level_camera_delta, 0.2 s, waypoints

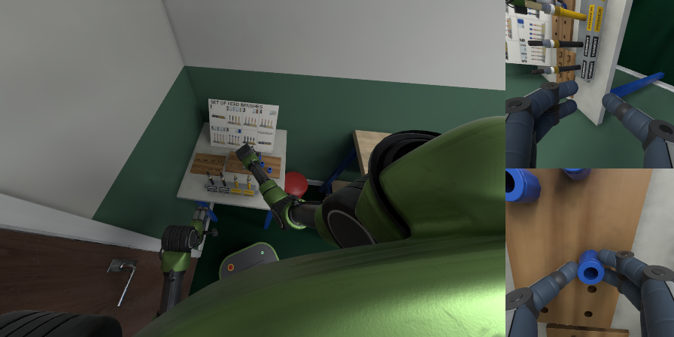R -39 883 542, 0 100 2, 5 2 -100, 20, tips 0 -20 145, 12 16 147, -12 18 147. L -207 731 191, 5 66 75, -4 75 -66, 26, tips 0 22 145, 12 -21 147, -12 -21 147. Base. Head -22 60. Camera 924, 0 87 50, 100 0 0

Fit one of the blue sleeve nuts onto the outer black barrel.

R500500500500500500484t500509497i500495498m500494498 L500500500500500500501t500500500i500500500m500500500 B500500500 E501499
